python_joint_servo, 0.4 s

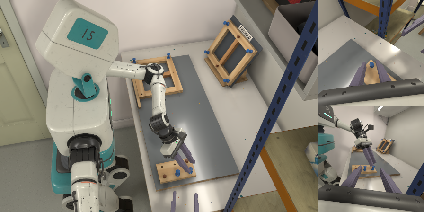R joints -2 91 -29 91 -2 70 -119, 389 -323 129, 25 95 -21, 97 -25 0, 70. L joints 75 -1 -86 99 -134 79 61, 444 -171 83, 45 -35 -82, -62 -79 0, 38. Torso joints 320. Base. Camera 213 -773 1230, 10 63 -77, 99 -16 0
right.servo_j([-0.038, 1.585, -0.505, 1.593, -0.041, 1.228, -2.080])
right.gripper.move(0.070)
left.servo_j([1.309, -0.009, -1.492, 1.724, -2.347, 1.379, 1.063])
left.gripper.move(0.038)
torso.move(0.320)
base.move(0.000, 0.000, 0.000)

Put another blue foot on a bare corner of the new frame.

left.servo_j([1.278, -0.021, -1.522, 1.679, -2.380, 1.337, 1.056])
